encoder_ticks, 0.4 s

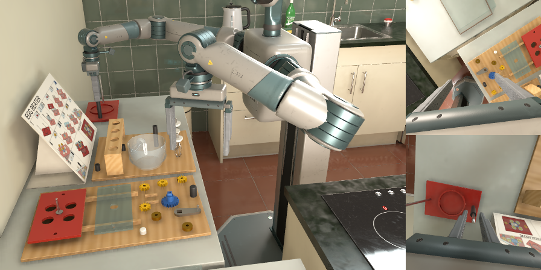R joints 98 41 -96 75 -84 90 -147, 716 -337 116, 0 0 -100, 0 100 0, 36. L joints 130 80 -101 118 110 -111 107, 414 474 263, 0 0 -100, 91 -42 0, 128. Torso joints 662. Base. Camera 572 1332 743, -17 -87 -46, -98 20 -1
3159,2514,955,2896,1090,3076,380,36,3528,2957,895,3392,3300,784,3260,128,662,0,0,2048

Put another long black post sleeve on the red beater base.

3243,2501,965,2938,1142,3146,454,36,3528,2957,895,3392,3300,784,3260,128,662,0,0,2048
